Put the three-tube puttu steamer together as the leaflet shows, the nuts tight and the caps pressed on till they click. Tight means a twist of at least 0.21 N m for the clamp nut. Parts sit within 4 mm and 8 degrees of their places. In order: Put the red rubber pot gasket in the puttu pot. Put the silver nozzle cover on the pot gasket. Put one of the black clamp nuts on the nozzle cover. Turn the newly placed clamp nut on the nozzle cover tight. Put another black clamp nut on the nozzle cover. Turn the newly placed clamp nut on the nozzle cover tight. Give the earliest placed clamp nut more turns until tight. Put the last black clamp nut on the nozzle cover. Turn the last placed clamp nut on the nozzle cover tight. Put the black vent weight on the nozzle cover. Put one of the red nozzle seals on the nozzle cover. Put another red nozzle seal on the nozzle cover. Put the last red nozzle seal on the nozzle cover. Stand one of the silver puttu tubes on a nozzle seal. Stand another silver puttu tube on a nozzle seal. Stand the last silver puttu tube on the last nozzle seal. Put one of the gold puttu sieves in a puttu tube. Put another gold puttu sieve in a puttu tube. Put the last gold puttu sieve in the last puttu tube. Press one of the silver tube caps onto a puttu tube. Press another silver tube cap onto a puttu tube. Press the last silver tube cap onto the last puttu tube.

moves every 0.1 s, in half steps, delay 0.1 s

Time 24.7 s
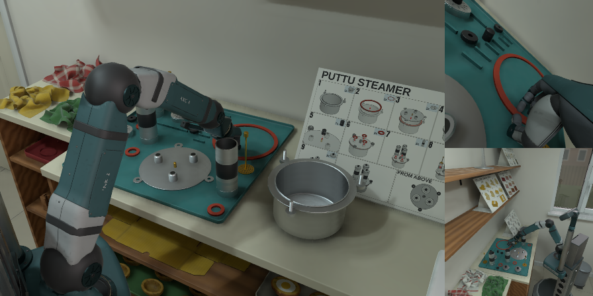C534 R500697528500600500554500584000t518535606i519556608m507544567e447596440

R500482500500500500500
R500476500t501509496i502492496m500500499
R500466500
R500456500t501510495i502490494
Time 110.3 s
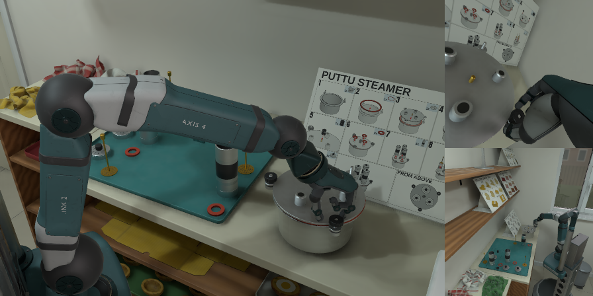C534 R551662427500600500599500515019t515524624i516572626m507543574e439586406

R499500466500508500500i499497499
R492500470500506500500
R492500475500504500500i500496499
R528500489i500497499
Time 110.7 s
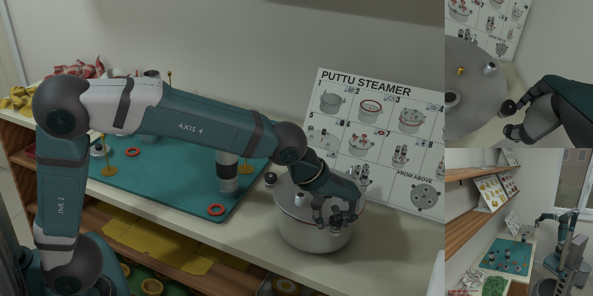C534 R550662421500600500600500510019t515523624i515572625m507543574e438586405

R564502503i500498500
R547504512500498500500i500501500
R506502516500496500500
R482496521
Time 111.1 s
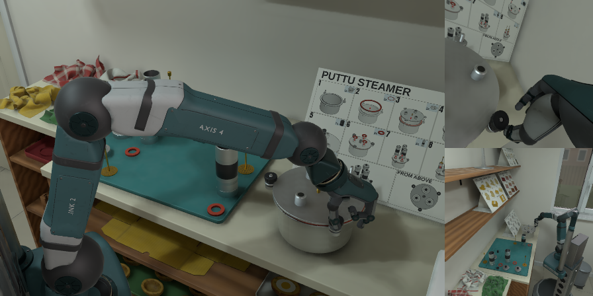C534 R559662421499600500599501510019t513522624i515571625m507543574e445588406

R487500527500494500500t503500500
R495500531500494500500t504501500
R501500531500494500500t507503500
R508500530502494499500t508506500
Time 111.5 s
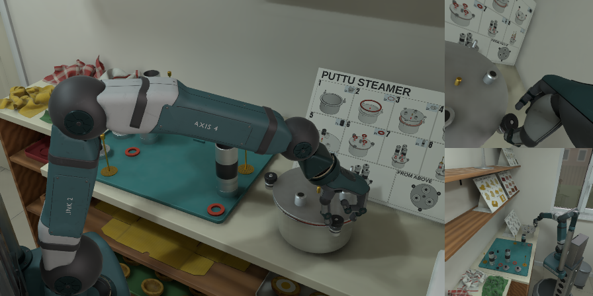C534 R556662426499600500599501514025t511517624i515571625m507543574e444587406

R508500525t506508500
R474500510500498500500t503509500
R441500496t500507500
R454496487t498500500
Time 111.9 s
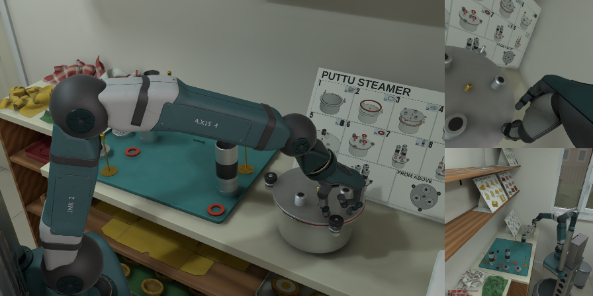C534 R553662430500600500599500517018t519524625i515571625m507543574e443587407

R494498484500504500500t497498500
R517502480501506502500t497497500
R513502473500506500500i500500501
R504500468500506500500
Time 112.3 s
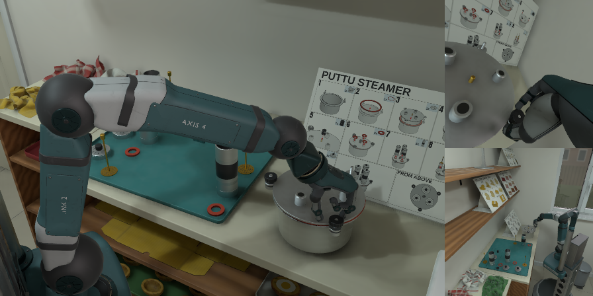C534 R551662427500600500599500515019t516523625i515571625m507543574e439586406

R498500467500506500500
R492500470500506500500i500496500
R494498476500506500500i500496500
R528500489i500496499
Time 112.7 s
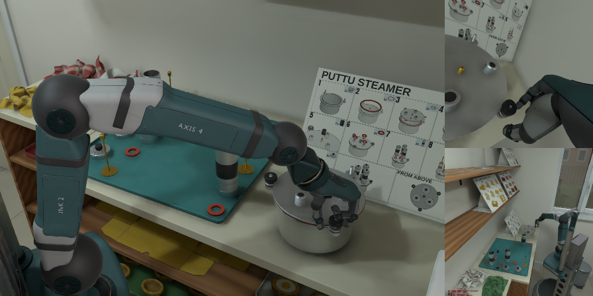C534 R551662420500600500600500510020t515523625i515572626m507543574e438586405

R562502504i500499499
R546504513500498500500
R506502516500496500500i500501500
R483498520499494498500i500501500
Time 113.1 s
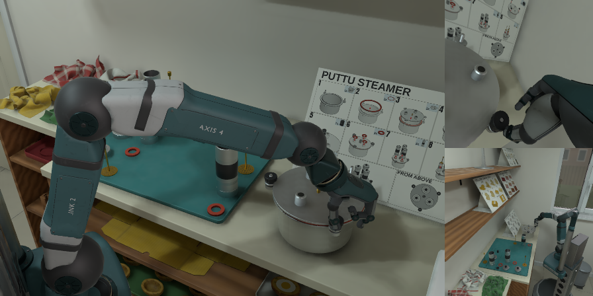C534 R558662421500600500600500510020t513522625i515570625m507543574e445587406

R487500527500494500500
R495500531500494500500t505501500
R501500531500494500500t507504499
R509500529t508506499
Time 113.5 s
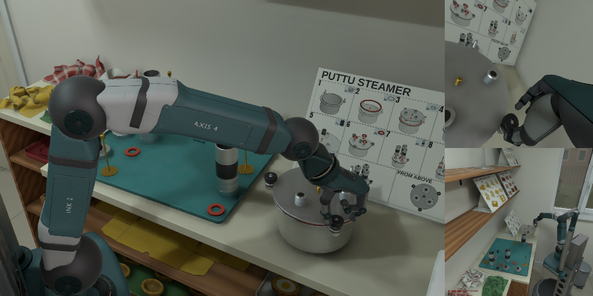C534 R556662426500600500599500514024t510518625i515571625m507543574e444587406

R508500525502496499500t506508499
R474500510t503509499
R439498498t500507499
R445496495t498500500
